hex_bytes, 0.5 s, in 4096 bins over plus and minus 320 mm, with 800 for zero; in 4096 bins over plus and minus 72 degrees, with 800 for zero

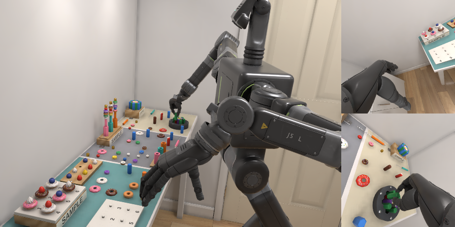R 77 614 1735, 16 97 19, -73 -1 68, 3, tips 16 35 124, 16 61 125, 7 45 63, -10 43 56, -22 41 51. L 33 390 576, 0 100 0, 100 0 8, 96, tips 15 12 123, 21 -106 124, 4 -106 125, -13 -107 122, -28 -104 102. Base. Camera 1503, 2 33 94, 100 -7 0

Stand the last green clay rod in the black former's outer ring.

8157FB882800800800FFF800800800800800800800800800800800800800800800800800800800800800000800800800800800800800800800800800800800800800800800800
